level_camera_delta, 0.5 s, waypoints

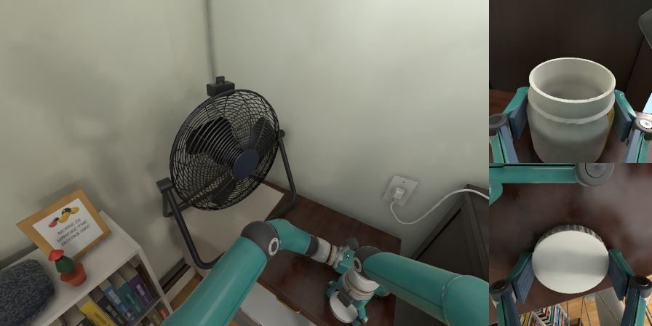R 287 683 249, 0 100 0, 54 0 -84, 75. L 424 648 314, 90 9 -43, -43 0 -90, 79. Camera 695, 0 57 82, 100 0 0

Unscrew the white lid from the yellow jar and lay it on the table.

R500502500500500500521 L499500500500500500516
